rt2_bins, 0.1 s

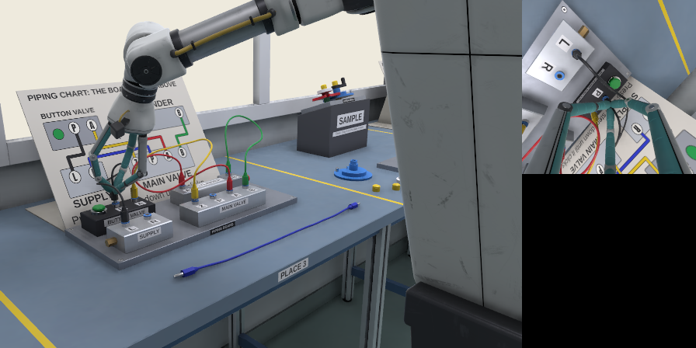R 781 -113 886, 38 10 -92, 89 23 39, 2, tips 0 -3 197, 6 7 198, -7 7 198. Base. Camera -70 268 1187, 71 -64 -29, -67 -75 1

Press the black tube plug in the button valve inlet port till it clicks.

0 128 128 128 128 128 128 237 128 128 128 128 128 128 128 128 128 128 128 128
